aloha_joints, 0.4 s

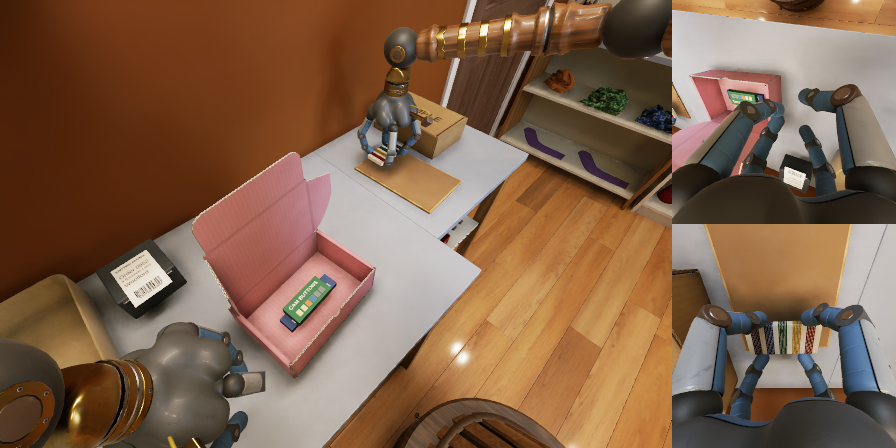R joints 48 73 -97 66 77 -76 -20, 790 -426 53, 0 0 -100, 76 65 0, 73, tips 0 -45 178, 46 -1 178, -2 48 178, -50 2 178. L joints 75 64 -95 122 79 -84 4, 547 251 166, 1 -35 -94, -74 63 -24, 35, tips 0 42 181, 13 0 179, 0 -13 179, -49 1 183. Torso joints 405. Base. Camera 379 229 623, 44 -46 -77, -73 -68 -1
[1.306, 1.124, -1.662, 2.122, 1.372, -1.459, 0.064, 0.18, 0.000, 0.042, 0.181, 0.013, 0.000, 0.179, 0.000, -0.013, 0.179, -0.049, 0.001, 0.183, 0.835, 1.271, -1.702, 1.148, 1.343, -1.327, -0.351, 0.38, 0.000, -0.045, 0.178, 0.046, -0.001, 0.178, -0.002, 0.048, 0.178, -0.050, 0.002, 0.178, 0.405, 0.000, 0.000, 0.000]

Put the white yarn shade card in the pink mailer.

[1.306, 1.125, -1.661, 2.123, 1.373, -1.460, 0.065, 0.17, 0.000, 0.042, 0.181, 0.013, 0.000, 0.179, 0.000, -0.012, 0.179, -0.049, 0.001, 0.183, 0.898, 1.352, -1.677, 1.379, 1.373, -1.423, -0.217, 0.30, 0.000, -0.036, 0.176, 0.034, 0.002, 0.174, 0.002, 0.034, 0.174, -0.035, -0.002, 0.174, 0.405, 0.000, 0.000, 0.000]
